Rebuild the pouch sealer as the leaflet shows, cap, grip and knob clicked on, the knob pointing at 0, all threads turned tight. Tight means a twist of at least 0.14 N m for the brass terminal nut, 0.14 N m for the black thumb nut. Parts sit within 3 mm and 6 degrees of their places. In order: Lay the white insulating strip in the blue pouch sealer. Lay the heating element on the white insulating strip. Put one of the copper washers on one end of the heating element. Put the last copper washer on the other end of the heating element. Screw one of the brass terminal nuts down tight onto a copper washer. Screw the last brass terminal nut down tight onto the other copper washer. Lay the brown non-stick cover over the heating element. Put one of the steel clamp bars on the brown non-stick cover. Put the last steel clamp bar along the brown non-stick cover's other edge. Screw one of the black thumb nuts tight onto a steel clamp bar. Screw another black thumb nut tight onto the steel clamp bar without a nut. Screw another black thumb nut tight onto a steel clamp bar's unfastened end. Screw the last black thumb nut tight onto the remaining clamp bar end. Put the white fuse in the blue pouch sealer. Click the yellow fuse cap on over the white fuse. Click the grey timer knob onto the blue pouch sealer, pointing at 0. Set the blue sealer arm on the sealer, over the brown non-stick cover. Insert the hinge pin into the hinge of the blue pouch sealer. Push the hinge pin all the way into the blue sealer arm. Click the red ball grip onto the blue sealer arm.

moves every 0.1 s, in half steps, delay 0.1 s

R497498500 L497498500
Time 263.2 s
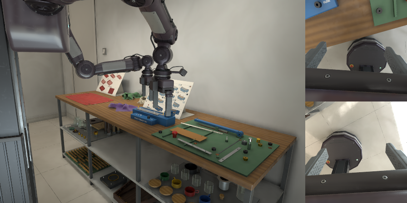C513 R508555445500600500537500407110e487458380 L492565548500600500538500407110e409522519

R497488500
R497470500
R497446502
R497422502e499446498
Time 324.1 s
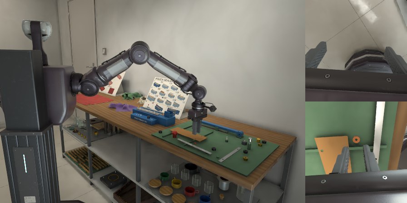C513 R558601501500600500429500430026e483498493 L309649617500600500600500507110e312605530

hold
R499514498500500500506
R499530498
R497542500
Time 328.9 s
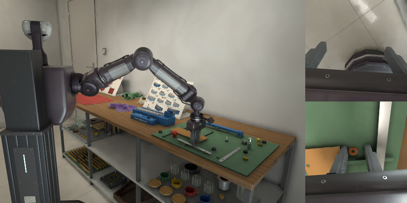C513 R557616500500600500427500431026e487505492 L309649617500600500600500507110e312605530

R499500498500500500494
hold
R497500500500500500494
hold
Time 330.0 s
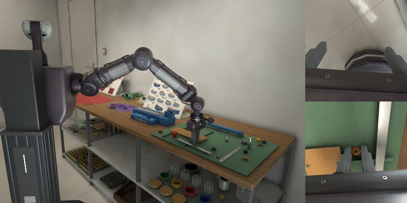C513 R557615500500600500427500431017e486505493 L309649617500600500600500507110e312605530

R493442508e485472496
R486434518
R471444541
R455460567
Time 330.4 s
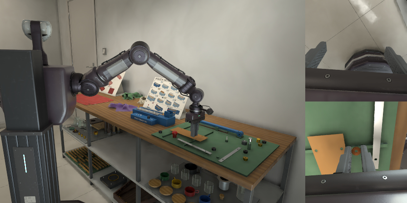C513 R553602505500600500427500432017e481496492 L309649617500600500600500507110e312605530

R447476580500498500500
R445486584
R444490586
R444488586
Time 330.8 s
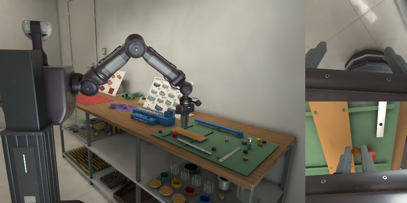C513 R542599523501600499428500431017e477490495 L309649617500600500600500507110e312605530

R442488584
R444488583e499496513
R445488584
R445490584
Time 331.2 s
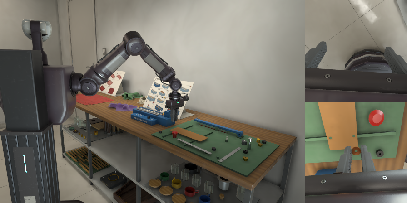C513 R529596542501600500428500431017e476488498 L309649617500600500600500507110e312605530

R444490586
R444488586
R445488584
R444490583501498502500
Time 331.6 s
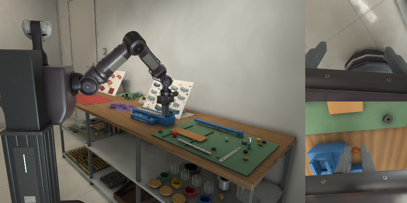C513 R515594563500600500428500431017e476488505 L309649617500600500600500507110e312605530

R442490584
R444488586
R445486584
R445488584
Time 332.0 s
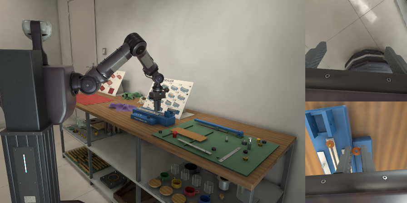C513 R505592580500600499428500430017e476489515 L309649617500600500600500507110e312605530

R442488584
R444488586
R444488586502498499500
R445488584e482518567
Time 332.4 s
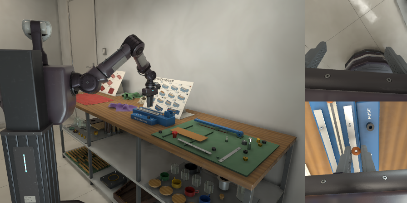C513 R492590599500600499429500430017e471490530 L309649617500600500600500507110e312605530

R444486583e481524569
R445488584e476528572
R444490586e471532576
R444496580e467536576
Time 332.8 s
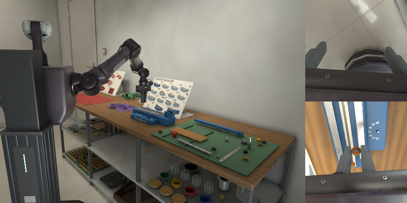C513 R480588618500600500429500430017e466496544 L309649617500600500600500507110e312605530

R456518565e473540564
R469538545e479538550
R485540521e491530531
R494528505
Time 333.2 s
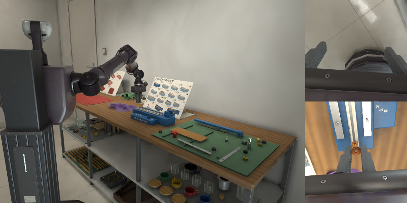C513 R473595629500600499429500430017e462503555 L309649617500600500600500507110e312605530

R499514498
hold
hold
R500498497
R502500496
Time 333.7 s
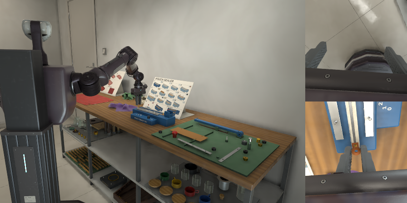C513 R473597629500600500429500430017e463504555 L309649617500600500600500507110e312605530

R502506496
R499510496
R498510497
R499510498
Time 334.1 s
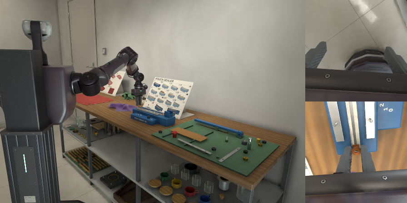C513 R473599629500600500429500430017e463505555 L309649617500600500600500507110e312605530

R499514498
R499514498
R498508497
hold
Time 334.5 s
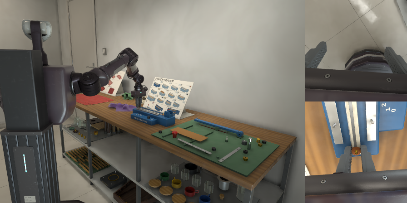C513 R473602629500600500429500430017e463506556 L309649617500600500600500507110e312605530

hold
R498500497500500500510
R498500497500500500509
hold
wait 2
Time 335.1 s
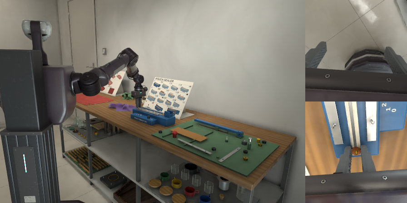C513 R473602629500600500429500430027e463506556 L309649617500600500600500507110e312605530

hold
R498488497
R499470498
R500450497
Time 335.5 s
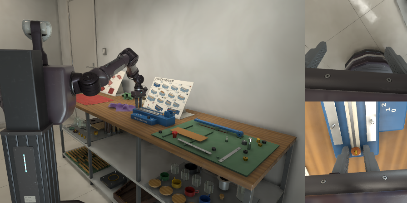C513 R473601629500600500429500430026e463505555 L309649617500600500600500507110e312605530

R501432494
R506420488
R516410481
R531414468
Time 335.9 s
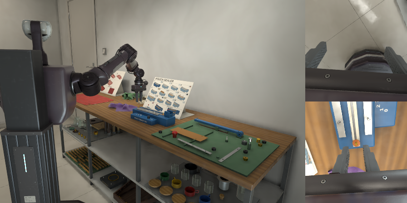C513 R475586628500600500429500430026e461497551 L309649617500600500600500507110e312605530

R547428453
R562452440e518484464
R569478432e531496460
R573500430
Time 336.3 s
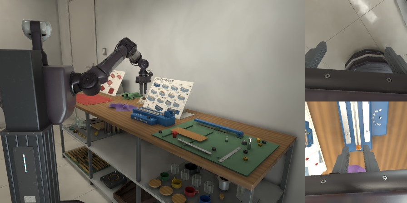C513 R486572617500600501429501430026e466492541 L309649617500600500600500507110e312605530

R571514428
R571522428
R571526428
R571526431
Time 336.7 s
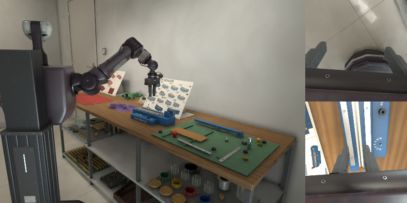C513 R503576602500600500429500430026e474494530 L309649617500600500600500507110e312605530

R571524431
R571524431
R570526429500498500500
R571526431
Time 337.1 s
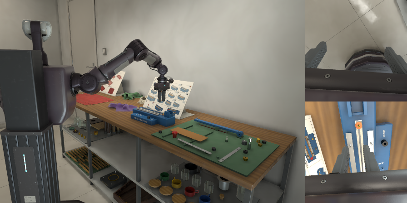C513 R519582588500600500429500430026e480497522 L309649617500600500600500507110e312605530

R573526430499500498500e521526485
R571524428
R570524429
R571524431
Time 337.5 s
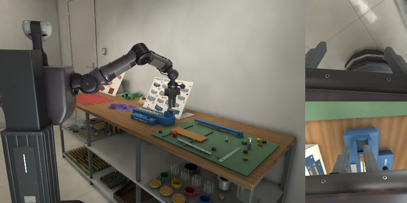C513 R536588573500600500429500429026e484502518 L309649617500600500600500507110e312605530

R571526431
R571526431
R569526432e509526513
R564524436e508522514
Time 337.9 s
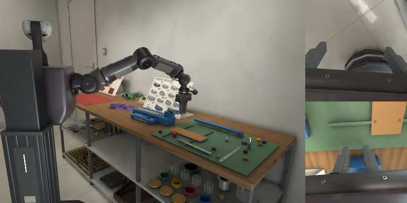C513 R554596557500600500429500429026e487508518 L309649617500600500600500507110e312605530

R556518442e508524511
R545514453
R531512468
R517506480
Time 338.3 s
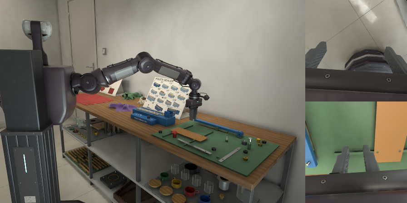C513 R565599548500600500429500429026e489513520 L309649617500600500600500507110e312605530

hold
hold
R499496498
hold
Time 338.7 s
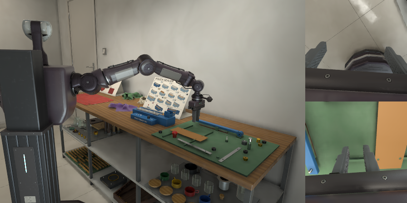C513 R566600546500600500429500429026e489514520 L309649617500600500600500507110e312605530

hold
B498498500
B494492500
B488484500
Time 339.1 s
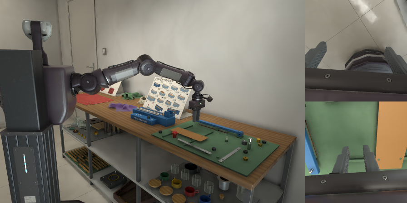C513 R567599546501600500429500429026e491514519 L310649616500600500600500507110e313605529

B482475500
R501502494 B476467500
B471460500
B467455500
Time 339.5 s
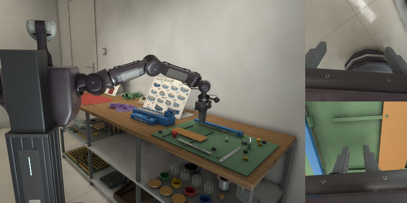C513 R582600536500600500429500429026e505514510 L325649607500600500600500507110e328605520

B464451500
B461449500
B460447499
B461447499
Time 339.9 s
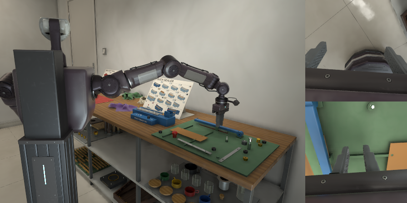C513 R602600523500600500429500429026e528514495 L346649594500600500600500507110e351605505

B462448500
B464451500
B467455500
B471461500
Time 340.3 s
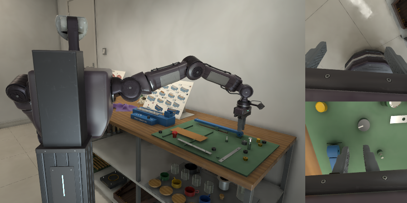C513 R626600508500600500429500429026e551514480 L369648579500600500600500507110e374605491

B476468500
B481475500
B487483500
B493491500
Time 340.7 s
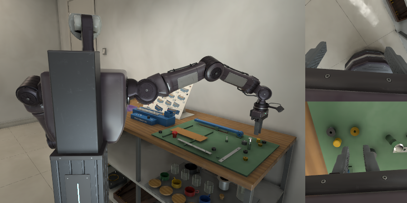C513 R641600498500600500429500429026e563514472 L384648570500600500600500507110e386605483

hold
hold
hold
hold
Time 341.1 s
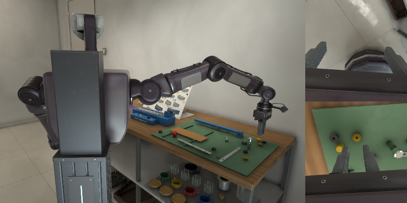C513 R641599498500600500429500429026e564514472 L384649569500600500600500507110e386605482

hold
hold
hold
hold
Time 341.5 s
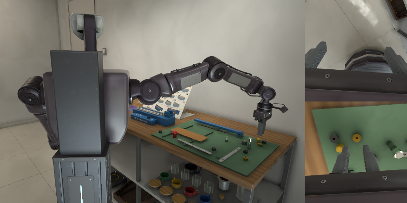C513 R641600498500600500429500429026e564514472 L384649569500600500600500507110e386605482

R498508494500500500507
R499520491
R499528491
R500526493
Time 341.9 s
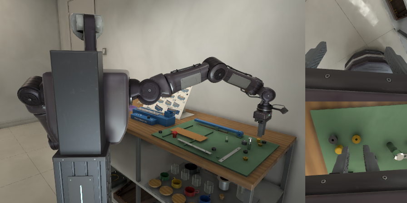C513 R641603497500600500429500429033e565516472 L384649569500600500600500507110e386605482

R498524494
R496526495
R498526497
R498526497
